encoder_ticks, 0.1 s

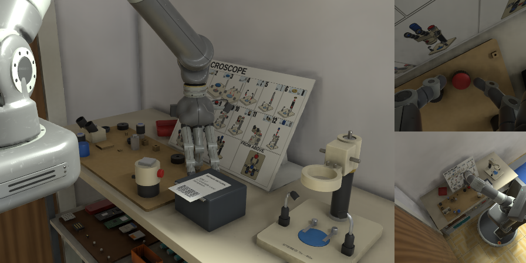R joints -37 48 -39 108 30 48 87, 573 43 41, -2 -2 -100, -61 -79 3, 51, tips 0 -39 176, 30 125 157, 0 36 178, -30 125 157. Torso joints 732. Base. Camera -163 -633 473, 70 63 -34, 67 -74 1
1632,2589,1601,3280,2393,2597,3037,51,0,-39,176,30,125,157,0,36,178,-30,125,157,732,0,0,2048

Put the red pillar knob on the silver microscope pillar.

1639,2597,1610,3281,2408,2582,3032,51,0,-38,177,30,125,156,0,36,178,-30,124,157,732,0,0,2048
